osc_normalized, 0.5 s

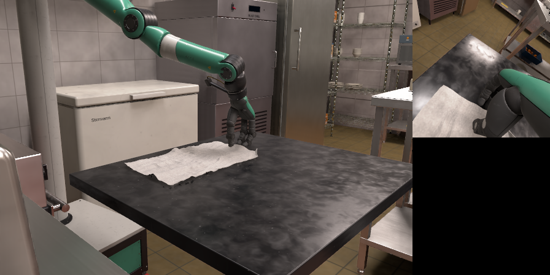R 745 199 786, -5 -25 -97, 16 95 -26, 32, tips 21 32 153, 29 83 154, 6 84 154. Camera 1386 -866 1116, -57 78 -25, 81 59 0

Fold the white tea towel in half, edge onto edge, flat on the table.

[0.017, -0.019, -0.019, 0.152, -0.034, 0.001, 0.74, 0.001, 0.036, 0.000, 0.000, -0.050, -0.001, 0.000, -0.054, 0.000]
